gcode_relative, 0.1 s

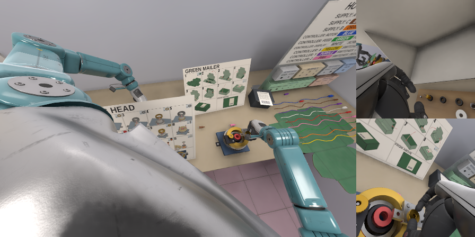R 518 -78 102, 1 0 -100, 93 36 0, 9, tips 18 30 106, 17 65 108, 7 44 65. L 281 460 106, 0 0 -100, 4 100 0, 11, tips 17 -28 107, 18 -66 107, 6 -44 74. Base. Head 39 58. Camera 85 44 674, 41 33 -85, 63 -78 0

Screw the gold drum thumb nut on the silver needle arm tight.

T1 G91 G1 X-0.2 Y0.7 Z0.0 A0.2 B0.1 C11.1 S12.2
T1 M100 (thumb) -0.6 -1.3 -0.1
T1 M100 (index) 0.0 0.9 -0.2
T2 G91 G1 X0.0 Y0.0 Z0.0 A0.0 B0.0 C0.0 S11.6
